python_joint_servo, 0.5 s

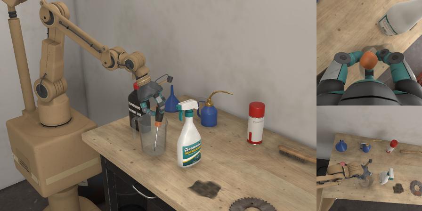R joints 69 15 118 0 62 91, 246 -551 173, 17 -44 -88, -94 -35 -1, 31, tips 0 -25 119, 23 14 119, -22 13 119. Torso joints 76. Camera -674 -1723 888, 56 71 -42, 78 -63 -4
arm.servo_j([1.198, 0.259, 2.063, 0.005, 1.081, 1.584])
arm.gripper.move(0.031)
arm.move_thumb(0.000, -0.025, 0.119)
arm.move_index(0.023, 0.014, 0.119)
arm.move_middle(-0.022, 0.013, 0.119)
torso.move(0.076)

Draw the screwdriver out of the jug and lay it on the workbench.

arm.servo_j([1.199, 0.242, 2.026, 0.007, 1.080, 1.583])
arm.gripper.move(0.014)
arm.move_thumb(0.000, -0.018, 0.115)
arm.move_index(0.013, 0.007, 0.113)
arm.move_middle(-0.013, 0.007, 0.112)
